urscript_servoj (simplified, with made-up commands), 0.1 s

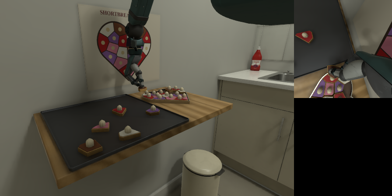R joints 10 65 82 34 -36, 563 -99 67, -55 -26 -79, 71 35 -61, 0, tips 47 33 122, 20 43 118, 5 40 64. Torso joints 841. Base. Camera 26 406 234, 68 -68 -30, -71 -71 -1
servoj([0.1793, 1.1280, 1.4250, 0.5967, -0.6277])
rq_move(255)
set_thumb([0.047, 0.033, 0.122])
set_index([0.020, 0.043, 0.118])
set_middle([0.005, 0.040, 0.064])
set_torso([0.841])
set_base([0.000, 0.000, 0.0000])

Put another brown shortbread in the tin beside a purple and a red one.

servoj([0.2462, 1.1353, 1.4062, 0.5976, -0.3630])
set_thumb([0.044, 0.035, 0.122])
set_index([0.020, 0.042, 0.118])
set_base([0.000, 0.000, -0.0003])
